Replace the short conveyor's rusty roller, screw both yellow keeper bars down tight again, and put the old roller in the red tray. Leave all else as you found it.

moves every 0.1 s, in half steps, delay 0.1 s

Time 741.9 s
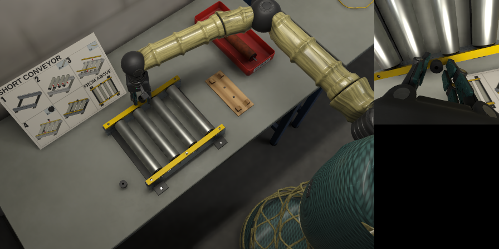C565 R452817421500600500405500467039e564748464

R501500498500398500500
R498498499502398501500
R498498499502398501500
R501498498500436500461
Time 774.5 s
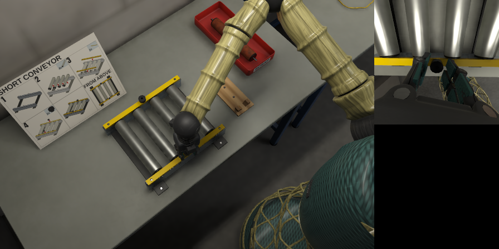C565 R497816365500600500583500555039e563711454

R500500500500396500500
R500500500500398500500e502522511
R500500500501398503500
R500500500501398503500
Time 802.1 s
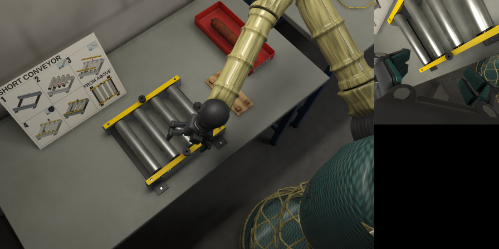C565 R496791365463593501591536479112e579701461

hold
hold
hold
hold
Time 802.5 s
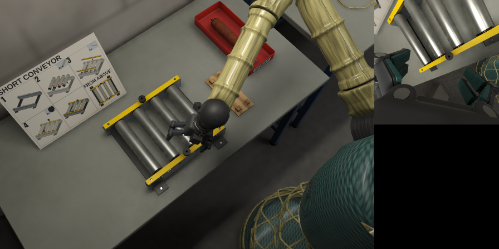C565 R496791365463593501591536479112e579701461

done
